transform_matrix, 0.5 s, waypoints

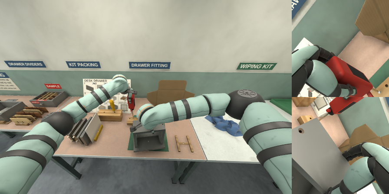R 466 -12 193, 2 -21 -98, 99 13 -1, 74, tips 9 -3 105, 18 83 106, 4 84 105. L 655 123 222, 0 -3 -100, -99 10 0, 35, tips 13 -11 105, 17 -59 105, 3 -59 105. Base. Camera 124 4 632, 81 3 -59, 3 -100 0
right matrix: -0.125 0.992 0.022 0.466 0.969 0.127 -0.213 -0.012 -0.214 -0.005 -0.977 0.193; gripper: 0.074; thumb: 0.009 -0.003 0.105; index: 0.018 0.083 0.106; middle: 0.004 0.084 0.105
left matrix: -0.105 -0.994 -0.001 0.655 -0.994 0.105 -0.029 0.123 0.029 -0.002 -1.000 0.222; gripper: 0.035; thumb: 0.013 -0.011 0.105; index: 0.017 -0.059 0.105; middle: 0.003 -0.059 0.105
base: 0.000 0.000 0.000

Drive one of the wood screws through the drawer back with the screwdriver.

right matrix: -0.126 0.992 0.018 0.466 0.968 0.127 -0.219 -0.014 -0.219 -0.010 -0.976 0.184; gripper: 0.059; thumb: 0.016 0.049 0.097; index: 0.017 0.048 0.105; middle: 0.004 0.065 0.104
left matrix: -0.105 -0.994 -0.002 0.654 -0.994 0.105 -0.029 0.123 0.029 -0.001 -1.000 0.216; gripper: 0.020; thumb: 0.019 -0.058 0.084; index: 0.017 -0.028 0.091; middle: 0.004 -0.043 0.099
